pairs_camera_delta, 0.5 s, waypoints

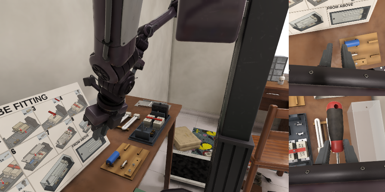R -93 -91 876, -36 93 -7, -87 -30 40, 27. L -137 116 500, -35 75 56, 63 -26 73, 18. Base. Camera 454, 2 -94 -35

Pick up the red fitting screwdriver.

R: position x=-7 y=+2 z=+0 rotation rx=+0.1 ry=+0.1 rz=-0.4 grip=-10 | L: position x=-6 y=+2 z=+0 rotation rx=+0.1 ry=+0.1 rz=-0.4 | base forward=+3 left=+2 turn_left=+0.1
